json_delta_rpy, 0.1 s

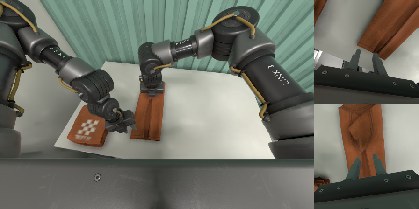R 512 27 106, 30 2 -95, -2 -100 -2, 34. L 308 131 95, -2 -22 -98, 30 -93 20, 34. Base. Head 0 58. Camera 119 1 621, 53 0 -85, 0 -100 0

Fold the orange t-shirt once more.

{"right": {"position": {"x": -9.2, "y": -5.5, "z": -0.1}, "rotation": {"roll": 0.9, "pitch": 0.8, "yaw": -3.6}}, "left": {"position": {"x": 0.9, "y": 3.0, "z": 0.3}, "rotation": {"roll": 0.1, "pitch": 1.0, "yaw": 3.0}}}
